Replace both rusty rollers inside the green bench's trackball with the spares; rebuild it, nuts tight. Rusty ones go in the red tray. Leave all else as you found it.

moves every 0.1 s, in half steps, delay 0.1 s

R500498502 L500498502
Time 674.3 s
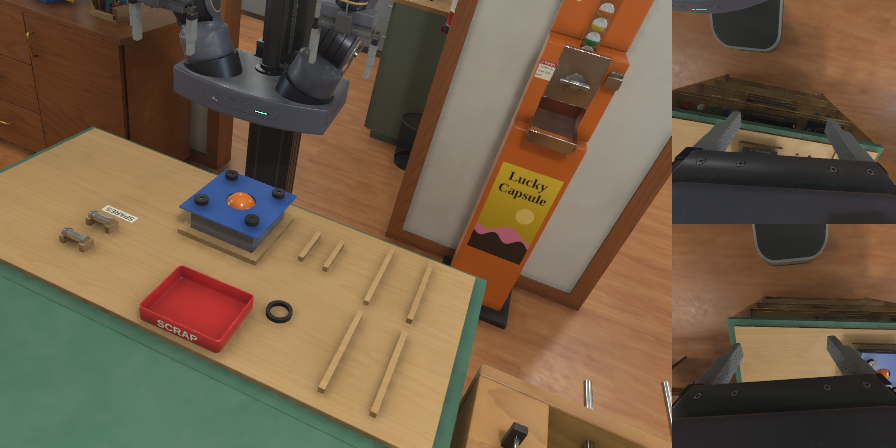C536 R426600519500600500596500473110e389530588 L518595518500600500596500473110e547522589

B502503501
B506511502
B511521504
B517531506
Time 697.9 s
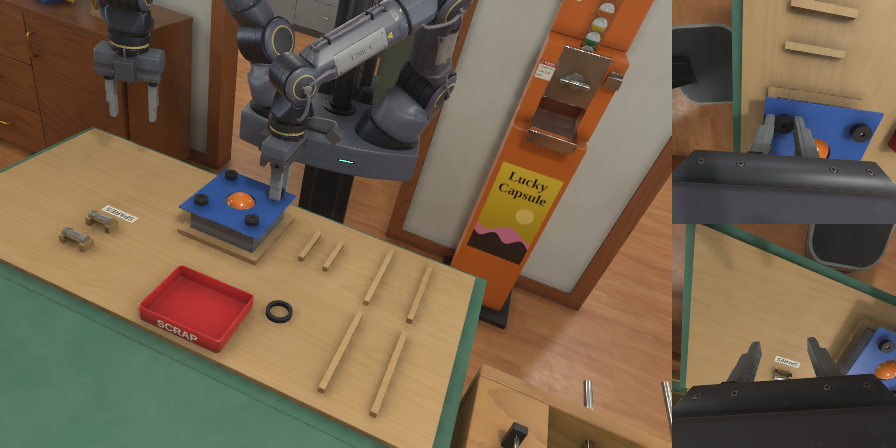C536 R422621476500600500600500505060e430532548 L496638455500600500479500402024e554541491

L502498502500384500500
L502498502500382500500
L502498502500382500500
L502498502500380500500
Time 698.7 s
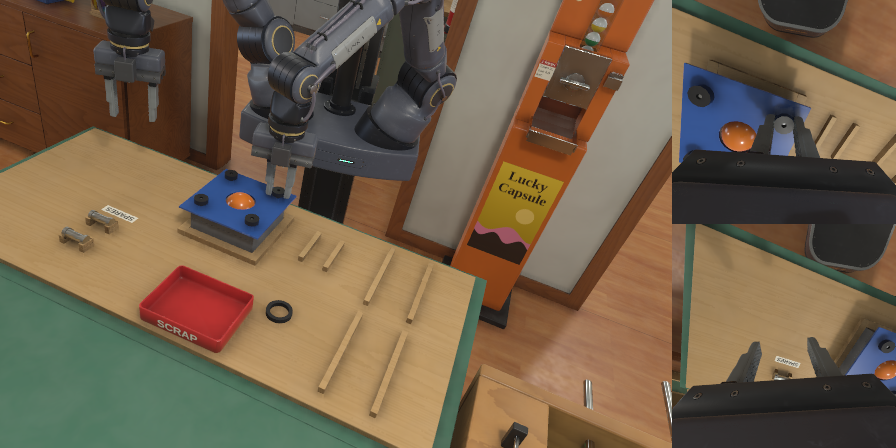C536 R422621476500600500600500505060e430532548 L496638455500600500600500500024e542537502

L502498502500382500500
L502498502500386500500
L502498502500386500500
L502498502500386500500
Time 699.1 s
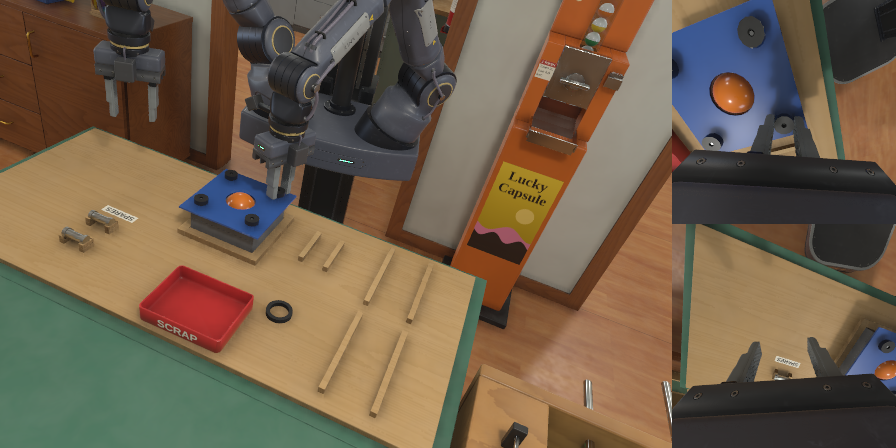C536 R422621476500600500600500505060e430532548 L496638455500600500562500579024e535537508

L502498502500382500500
L502498502500384500500
L502498502500384500500
L502498502500384500500
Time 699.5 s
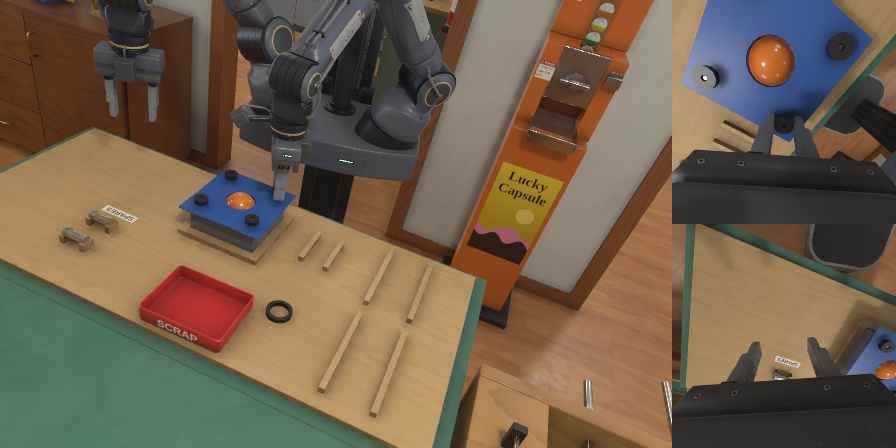C536 R422621476500600500600500505060e430532548 L496638455500600500478500598024e528539515

L502498500500392500510
L502498500500432500509
L502498500500476500500
hold
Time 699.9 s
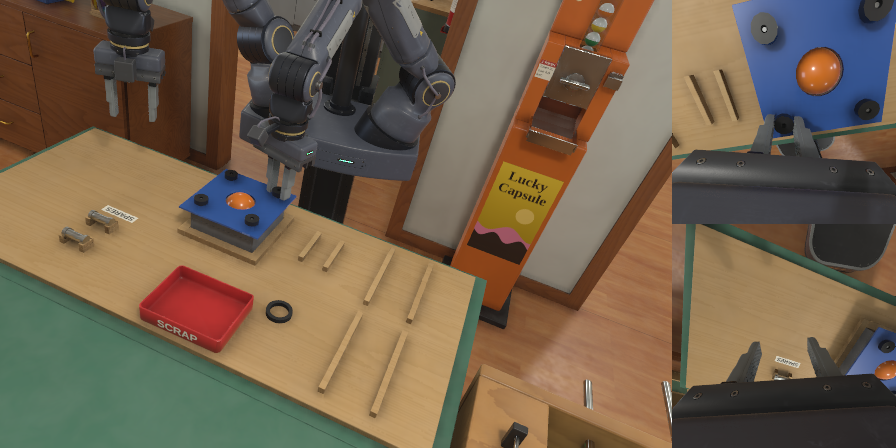C536 R422621476500600500600500505060e430532548 L496638455500600499419500558024e521542519

L504500502
hold
L504498502500508500500
L502498502500550500500
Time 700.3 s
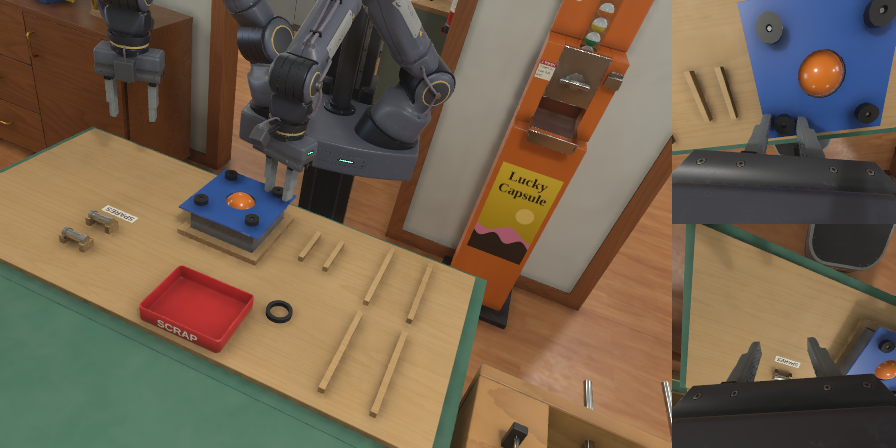C536 R422621476500600500600500505060e430532548 L496638455500600500418500557033e521542519

L502500502500594500500e523492481
L504498500500612500500
L502498500500618500500
L502498502500616500500
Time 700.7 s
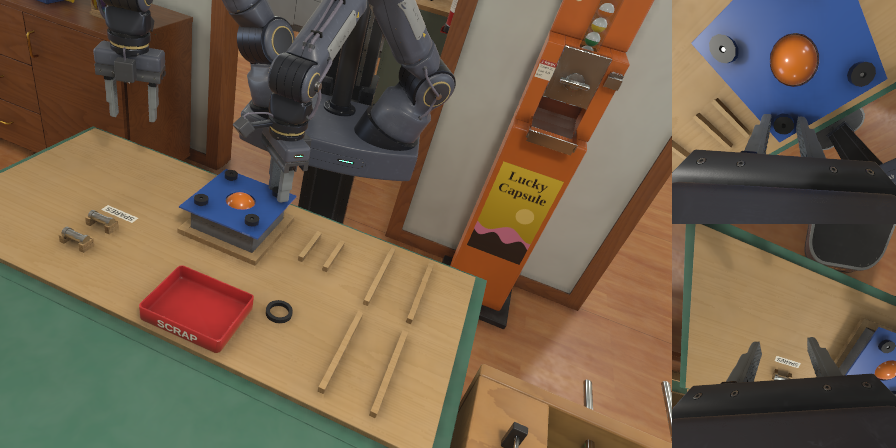C536 R422621476500600500600500505060e430532548 L496638455500600500464500593033e526540516

L502498502500618500500
L502498502500618500500
L502498500500616500500
L504500502500616500500
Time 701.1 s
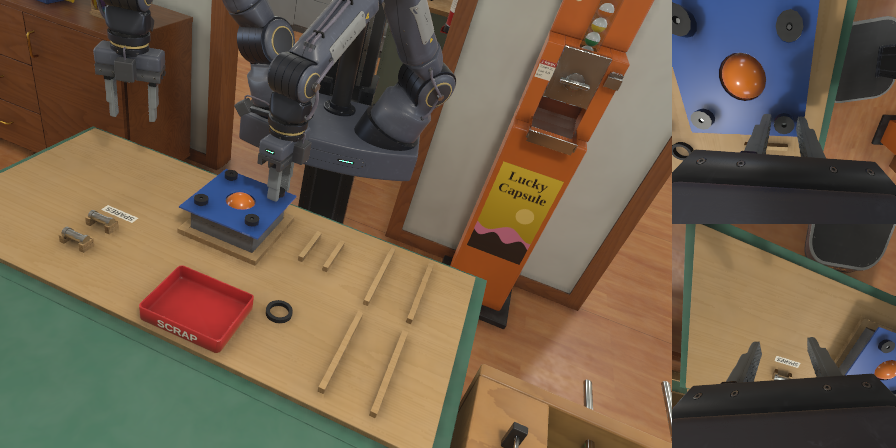C536 R422621476500600500600500505060e430532548 L496638455500600500551500586033e534537510

L502498502500618500500
L502498502500614500500
L502498500500616500500
L504500502500618500500
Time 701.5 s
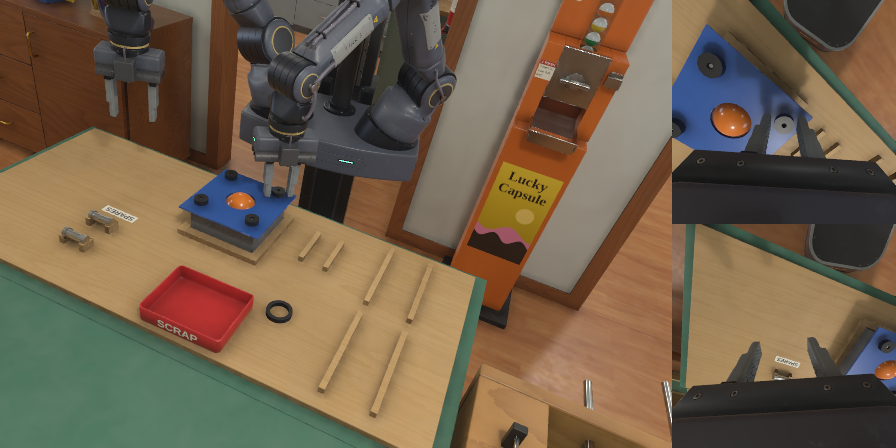C536 R422621476500600500600500505060e430532548 L496638455500600499599500515033e541537504

L502500502500618500500
L502498502500618500500
L502498502500618500500
L502498502500616500500
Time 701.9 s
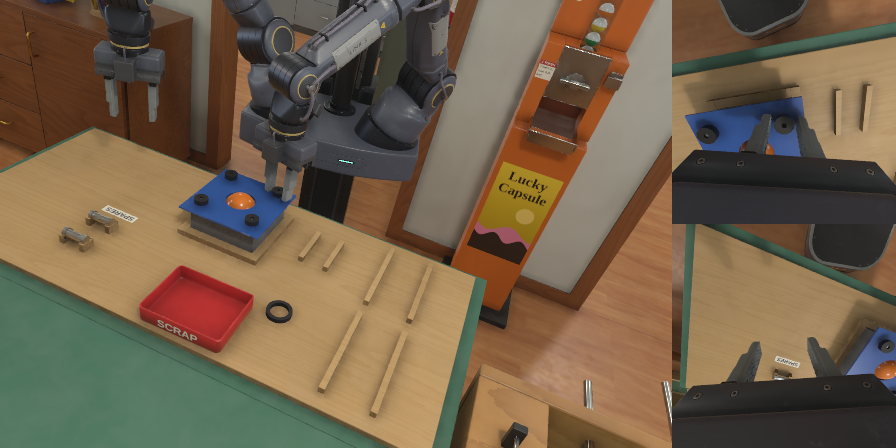C536 R422621476500600500600500505060e430532548 L496638455500600500573500432033e548538498

L502500502500616500500
L502500500500616500500
L502498500500616500500
L502498502500618500500
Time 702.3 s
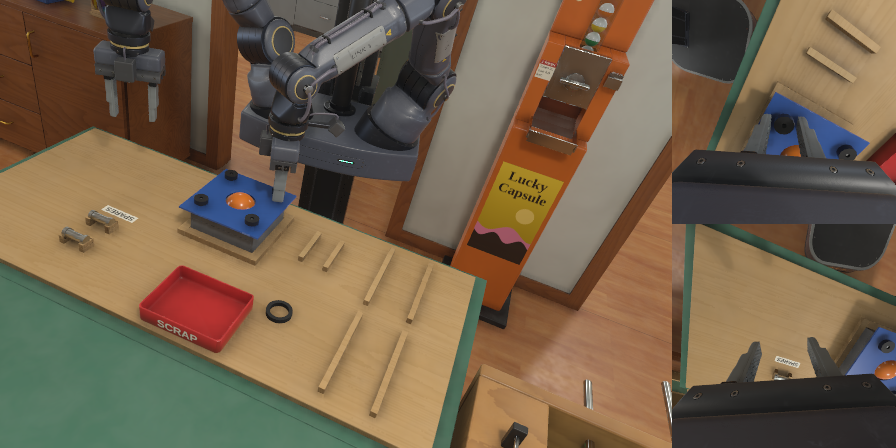C536 R422621476500600500600500505060e430532548 L496638455500600500493500400033e554541492

L504500502500616500500
L504500502500618500500
L502500502500618500500
L502498502500616500500
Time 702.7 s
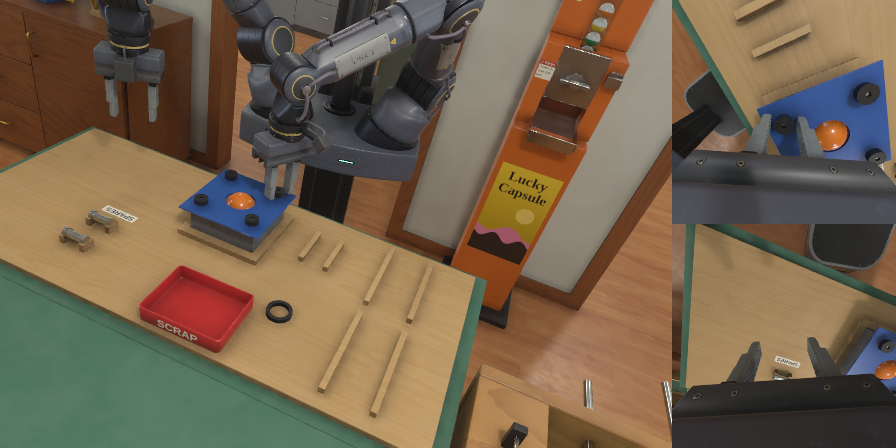C536 R422621476500600500600500505060e430532549 L496638455500600500418500443033e559545487

L502498502498618500500
L502498502500618502500
L502500502500608500467
L502500500500568500500
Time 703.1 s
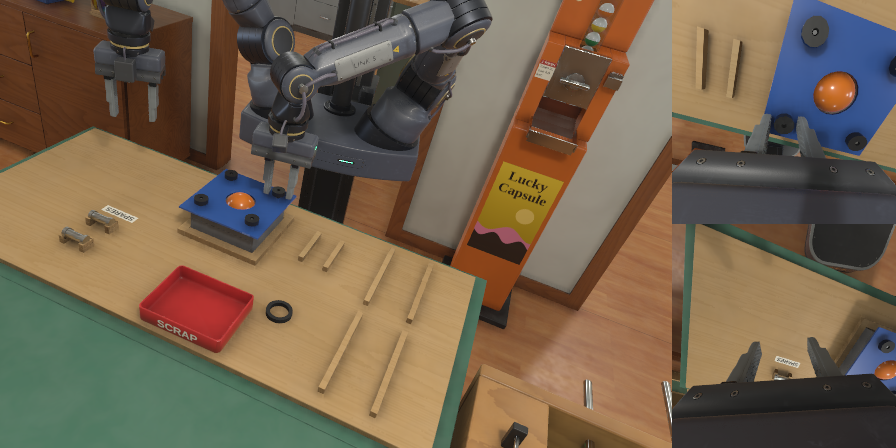C536 R422621476500600500600500505060e430532549 L496638455500600500404500528033e563549482

L502498502500522500500
hold
hold
hold
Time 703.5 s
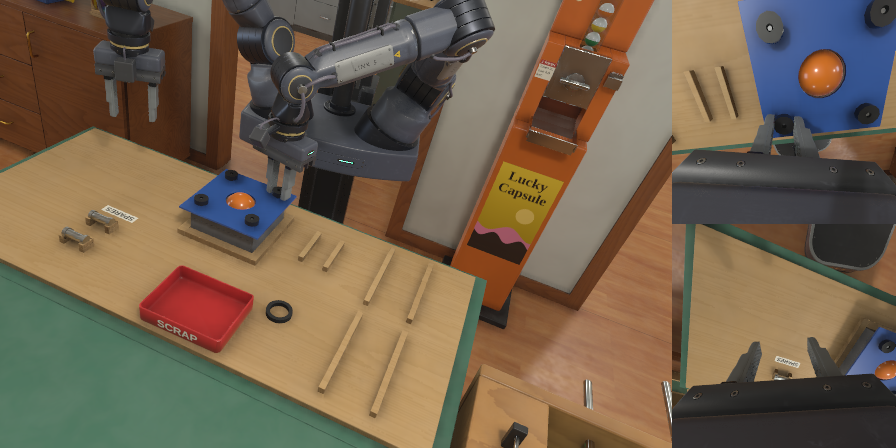C536 R422621476500600500600500505060e430532549 L496638455500600500417500556024e564551480

L502498502500450500500
L502498502500400500500
L502498502500382500500
L502498502500382500500
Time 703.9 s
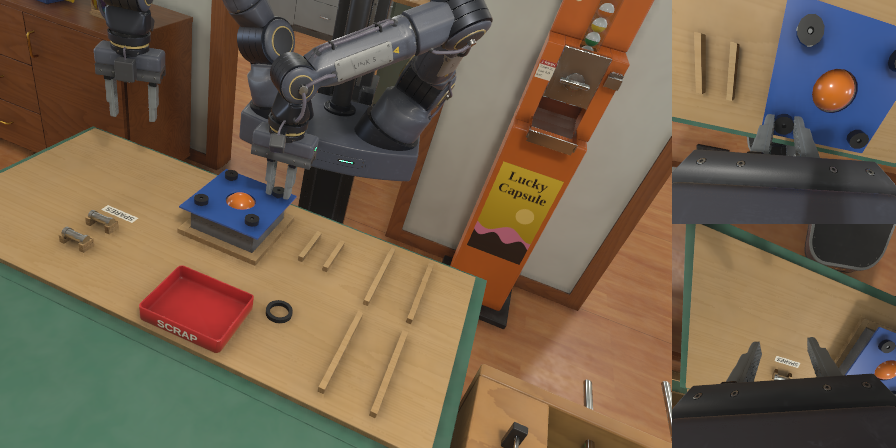C536 R422621476500600500600500505060e430532549 L496638455500600500401500512024e563549482

L502498502500382500500
L502498502500382500500
L502498502500382500500
L502498502498380502500
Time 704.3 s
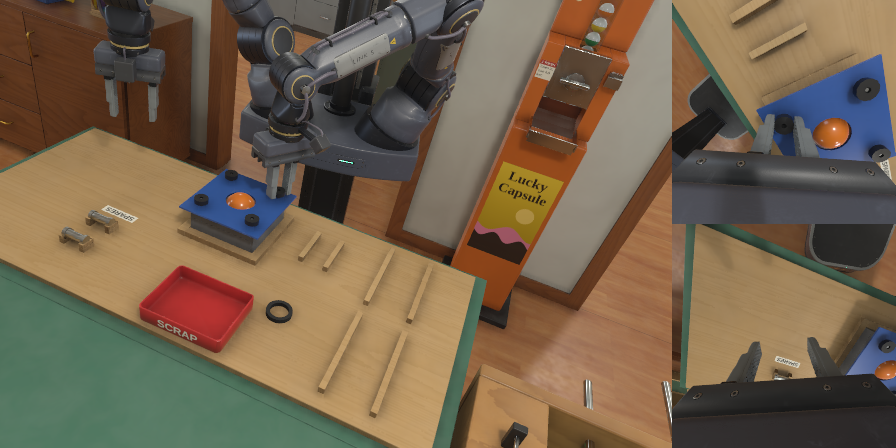C536 R422621476500600500600500505060e430532549 L496638455500600500428500430024e558545487

L502498502498380500500
L502498502500382500500
L502498502500384502500
L502498502500384500500
